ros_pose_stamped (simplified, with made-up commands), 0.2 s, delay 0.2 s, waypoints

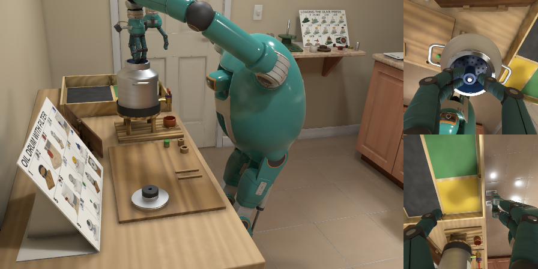R 363 -360 274, 0 -1 -100, -100 6 0, 108, tips 0 -63 145, 12 62 147, -12 62 146. L 482 -6 309, 0 2 -100, 26 -96 -3, 24, tips 0 21 145, 12 -20 147, -12 -20 147. Base. Camera 674 1483 683, -27 -87 -42, -96 28 4
right_pose: {position: {x: 0.3627, y: -0.3598, z: 0.2739}, orientation: {x: 0.687, y: -0.727, z: 0.003, w: 0.004}}
right_gripper: {position: 0.1078}
right_thumb: {thumb_x: 0.0000, thumb_y: -0.0629, thumb_z: 0.1454}
right_index: {index_x: 0.0115, index_y: 0.0621, index_z: 0.1466}
right_middle: {middle_x: -0.0115, middle_y: 0.0619, middle_z: 0.1465}
left_pose: {position: {x: 0.4818, y: -0.0060, z: 0.3087}, orientation: {x: -0.991, y: -0.133, z: 0.001, w: 0.013}}
left_gripper: {position: 0.0237}
left_thumb: {thumb_x: 0.0000, thumb_y: 0.0207, thumb_z: 0.1454}
left_index: {index_x: 0.0115, index_y: -0.0198, index_z: 0.1468}
left_middle: {middle_x: -0.0115, middle_y: -0.0203, middle_z: 0.1465}
base: {forward: 0.0000, left: 0.0000, turn_left: 0.000}

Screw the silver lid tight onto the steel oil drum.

right_pose: {position: {x: 0.3629, y: -0.3598, z: 0.2741}, orientation: {x: 0.691, y: -0.723, z: 0.003, w: 0.005}}
right_gripper: {position: 0.1082}
right_thumb: {thumb_x: 0.0000, thumb_y: -0.0631, thumb_z: 0.1453}
right_index: {index_x: 0.0115, index_y: 0.0632, index_z: 0.1464}
right_middle: {middle_x: -0.0115, middle_y: 0.0627, middle_z: 0.1464}
left_pose: {position: {x: 0.4819, y: -0.0061, z: 0.3078}, orientation: {x: -0.991, y: -0.134, z: 0.000, w: 0.013}}
left_gripper: {position: 0.0341}
left_thumb: {thumb_x: 0.0000, thumb_y: 0.0257, thumb_z: 0.1454}
left_index: {index_x: 0.0115, index_y: -0.0254, index_z: 0.1468}
left_middle: {middle_x: -0.0115, middle_y: -0.0254, middle_z: 0.1465}
base: {forward: 0.0000, left: -0.0004, turn_left: 0.000}
